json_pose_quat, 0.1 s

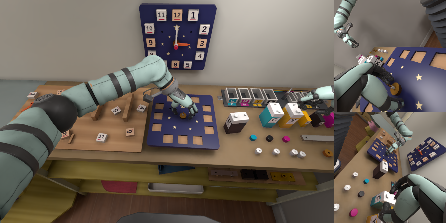R 467 -413 153, 0 0 -100, 41 91 0, 13, tips 14 22 91, 15 57 91, 5 37 62. L 505 -37 62, -3 -7 -100, 29 95 -7, 42, tips 12 -10 104, 18 -65 106, 4 -65 105. Base. Head 3 44. Camera 151 2 541, 61 4 -79, 5 -100 -1
{"right": {"position": [0.467, -0.413, 0.153], "rotation": [0.002, 0.207, 0.978, 0.001], "gripper": 0.013, "thumb": [0.014, 0.022, 0.091], "index": [0.015, 0.057, 0.091], "middle": [0.005, 0.037, 0.062]}, "left": {"position": [0.505, -0.037, 0.062], "rotation": [0.008, -0.149, -0.988, 0.035], "gripper": 0.042, "thumb": [0.012, -0.010, 0.104], "index": [0.018, -0.065, 0.106], "middle": [0.004, -0.065, 0.105]}, "base": [0.000, 0.000, 0.000], "head": [0.049, 0.766]}

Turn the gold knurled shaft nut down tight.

{"right": {"thumb": [0.015, 0.021, 0.091], "index": [0.015, 0.057, 0.092]}, "left": {"position": [0.506, -0.035, 0.077], "rotation": [0.006, -0.151, -0.988, 0.035], "gripper": 0.038, "thumb": [0.013, -0.014, 0.105], "index": [0.018, -0.065, 0.105], "middle": [0.004, -0.064, 0.105]}, "head": [0.050, 0.765]}
